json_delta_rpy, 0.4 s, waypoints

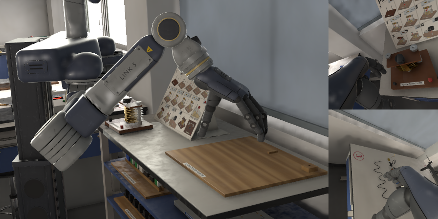R 401 -490 360, 0 0 -100, 97 -26 0, 96, tips 15 -12 123, 21 106 124, 4 106 125, -13 107 122, -28 104 102. L -6 826 214, 0 -1 -100, -65 -76 0, 60, tips 15 -9 125, 24 -84 125, 6 -84 125, -10 -41 65, -22 -39 59. Base. Camera 266 -1450 651, 0 97 -24, 100 -2 -5

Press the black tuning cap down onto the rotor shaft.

{"right": {"position": {"x": -0.7, "y": -0.4, "z": 0.1}, "thumb": {"thumb_x": -0.1, "thumb_y": 0.1, "thumb_z": 0.0}}, "left": {"position": {"x": -27.1, "y": -13.4, "z": 22.3}, "grip": 0.63, "thumb": {"thumb_x": 0.1, "thumb_y": 0.2, "thumb_z": 0.0}, "index": {"index_x": 0.0, "index_y": -0.2, "index_z": 0.0}, "middle": {"middle_x": 0.0, "middle_y": -0.2, "middle_z": 0.0}, "ring": {"ring_x": -0.1, "ring_y": 0.0, "ring_z": -0.1}, "little": {"little_x": 0.2, "little_y": 0.0, "little_z": 0.1}}, "base": {"forward": -0.1, "left": 0.2, "turn_left": 0.0}}
